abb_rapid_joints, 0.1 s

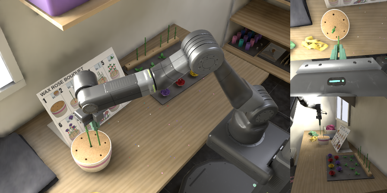R joints -58 47 53 0 80 58, 445 500 1098, 0 -1 -100, 0 -100 1, 5. Torso joints 525. Base. Camera -121 824 1988, 45 -47 -76, -72 -69 0
MoveAbsJ [-58.4,47.1,53.1,-0.3,79.9,58.5], vmax, fine, tool0;
g_MoveTo 5.1;
Set_torso [525.3];
Set_base [0.0,0.0,0.0];

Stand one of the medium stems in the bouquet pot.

MoveAbsJ [-60.7,50.6,47.7,-0.1,81.6,60.7], vmax, fine, tool0;
g_MoveTo 4.5;
Set_base [0.1,0.0,0.0];
